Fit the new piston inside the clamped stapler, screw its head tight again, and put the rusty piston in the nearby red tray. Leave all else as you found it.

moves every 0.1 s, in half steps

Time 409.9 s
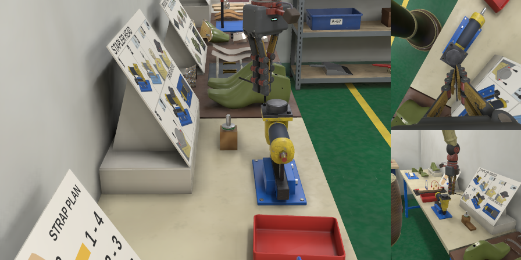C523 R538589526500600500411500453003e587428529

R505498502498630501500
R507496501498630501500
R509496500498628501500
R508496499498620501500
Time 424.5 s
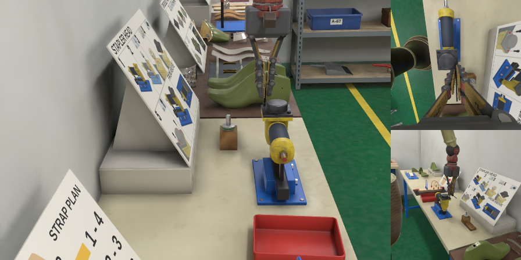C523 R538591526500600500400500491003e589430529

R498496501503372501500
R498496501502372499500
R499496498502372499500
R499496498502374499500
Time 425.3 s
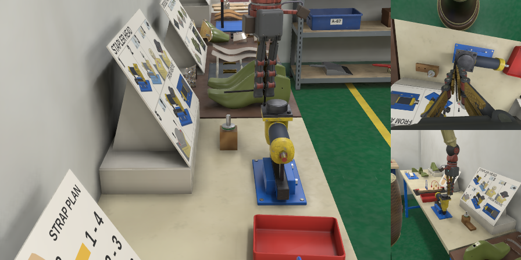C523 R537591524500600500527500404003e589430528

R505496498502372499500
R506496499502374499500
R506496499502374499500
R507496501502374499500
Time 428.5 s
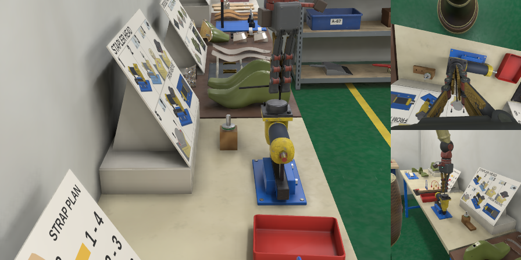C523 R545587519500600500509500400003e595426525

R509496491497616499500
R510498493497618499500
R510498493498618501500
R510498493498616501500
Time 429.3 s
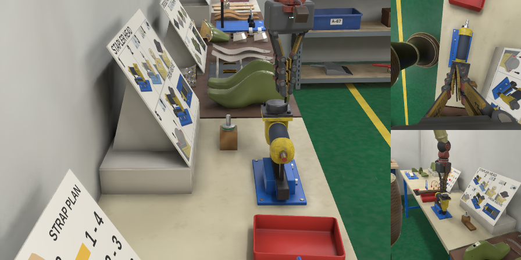C523 R548587515500600500400500495003e597425523

R508504494498604501500
R509504496500588500500
R507502497500566500500
R505500498500546500500
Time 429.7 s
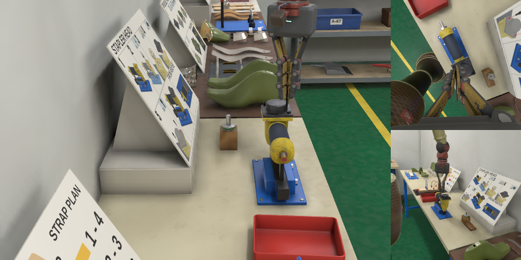C523 R549588514500600500412500548003e596426522

R503498501498524501500
hold
hold
R503496501500500500500
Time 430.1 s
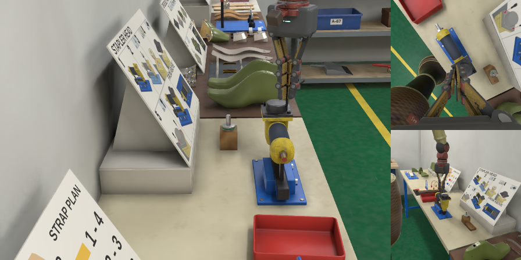C523 R549588514500600500416500554003e596426522

hold
hold
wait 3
R506500499
R510502498
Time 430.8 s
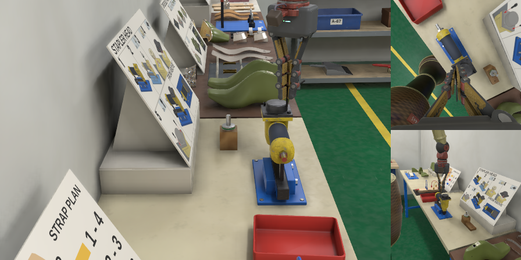C523 R549589514500600500416500554003e596426522

R511506499
R507506501
hold
hold
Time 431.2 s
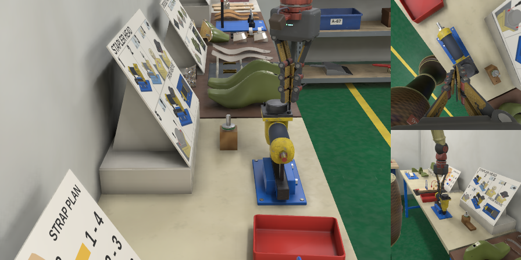C523 R551590513500600500416500554003e596427522

hold
hold
R503502501
R503508501
hold
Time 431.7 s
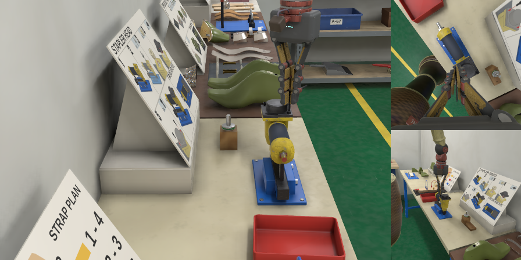C523 R550591513500600500416500554003e595427521

hold
hold
R503496501500490500500
R503496501500478500500
R501496502500470500500
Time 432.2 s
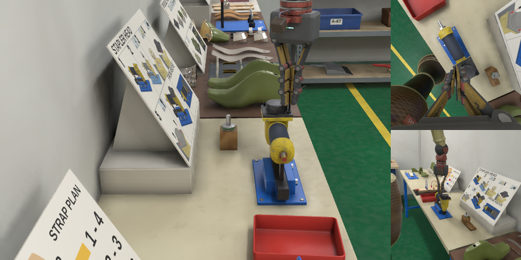C523 R550592513500600500412500548003e595428521

R501498502500468500500
R501498502500462500500
R501498502500450500500
R500498500500420500500
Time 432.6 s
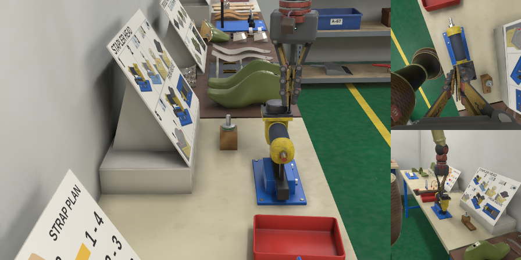C523 R550592513500600500403500523003e595428521

R498498501501392502500
R497498499501376502500
R497496499500372500500
R499496498502372499500
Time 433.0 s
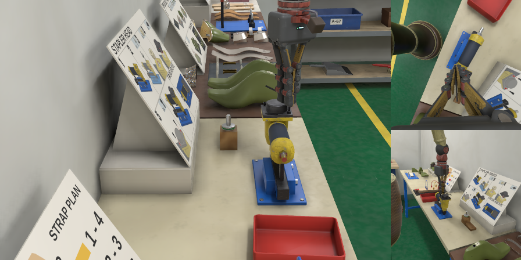C523 R549591513500600500415500447003e594428521

R498496496502372499500
R500496496501372502500
R502496495500372500500
R503496497500372500500
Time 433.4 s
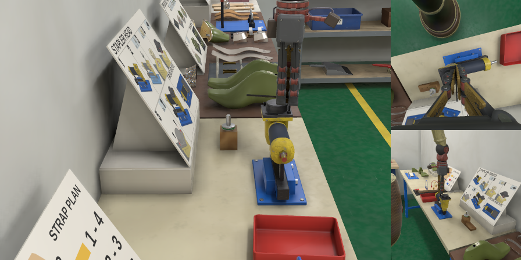C523 R549591512500600501487501401003e594428521

R505496496500370500500
R505496496500370500500
R507496497500372500500
R507496497502372499500
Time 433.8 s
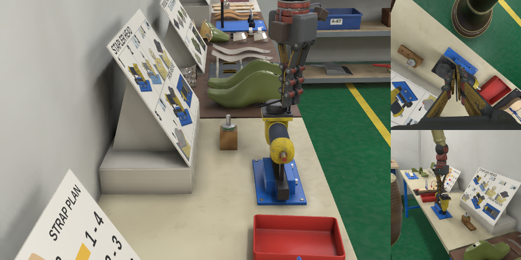C523 R549591511500600500569500427003e595428520

R508496499502372499500
R508496499502372499500
R509496500500372500500
R508496503500372500500
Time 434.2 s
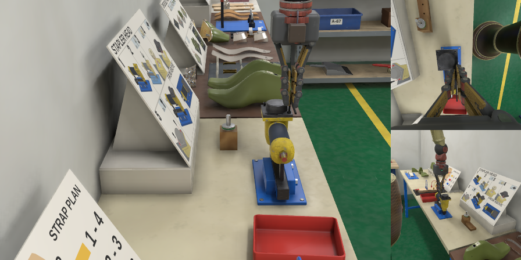C523 R550591511500600501600500507003e595428520

R508496503500372500500
R506496504502370499500
R506496504503370501500
R505496506500370500500
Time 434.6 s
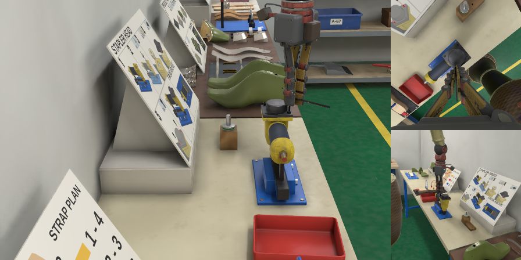C523 R551591511500600501558499582003e596428520

R505496506500380500500
R504492505500420500500
R503486503501474502500
R502486499500542500500
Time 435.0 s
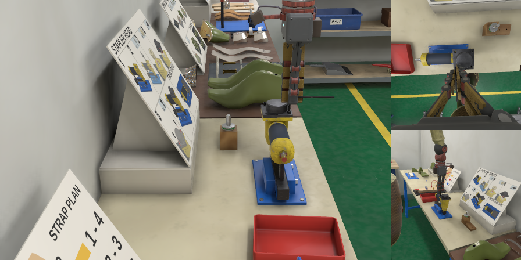C523 R551591512500600500506500600003e596427521

R501492497497594499500
R498496496497622499500
R497498499498628501500
R497496499498628501500
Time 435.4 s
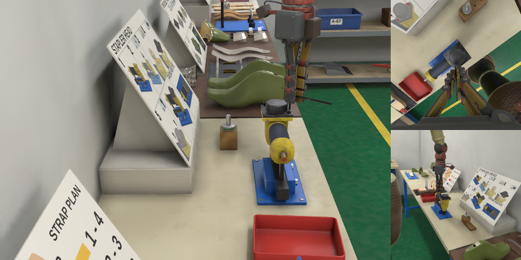C523 R551590511500600500571500570003e597427520

R499498498497630499500
R497496499497630499500
R496496502497628499500
R497496503498628501500
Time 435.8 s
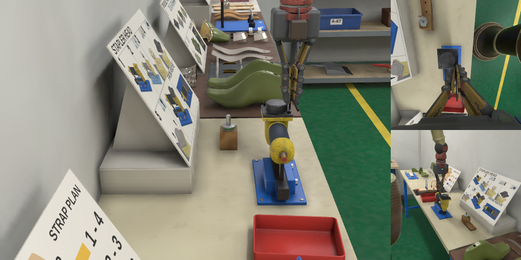C523 R550590511500600500599500489003e596427520

R498498505498628501500
R498498505497628499500
R499498507497630499500
R499496507497630499500
